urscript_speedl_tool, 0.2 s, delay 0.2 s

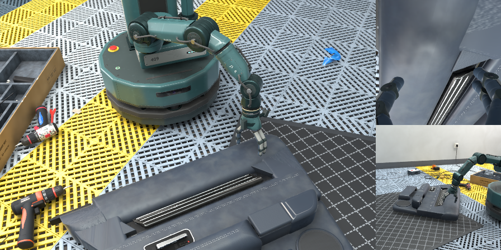R 163 922 867, 0 97 -25, 68 -18 -71, 90, tips 0 -53 122, 10 51 123, -10 51 123. Camera 1049, -4 68 73, 100 6 0

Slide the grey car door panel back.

speedl(in_tool([0.265, 0.016, -0.055, -0.11, -0.19, -0.49]), a=5)
rq_move(38)
set_thumb([0.000, 0.000, 0.000])
set_index([0.000, 0.000, 0.000])
set_middle([0.000, 0.000, 0.000])
